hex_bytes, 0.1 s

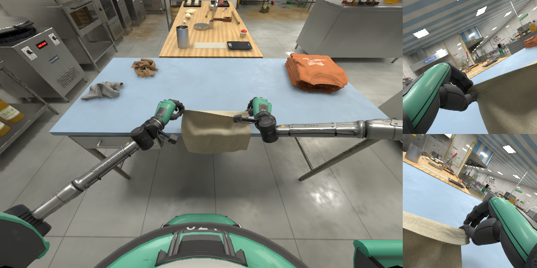R 227 436 468, 0 81 59, 24 -57 78, 0, tips 16 46 122, 21 57 125, 4 55 124, -13 52 122, -28 54 109. L -89 417 440, 38 67 63, -17 72 -67, 0, tips 17 -43 123, 21 -55 125, 4 -50 126, -13 -47 122, -28 -50 109. Base. Head 0 48. Camera 1323, 0 80 60, 100 0 0

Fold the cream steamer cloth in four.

7E578D7FA8137FB7FEFFF8008008008008008008008008008008008008008008008208867ED84380D803FFF800800800800800800800800800800800800800800800800800800800800
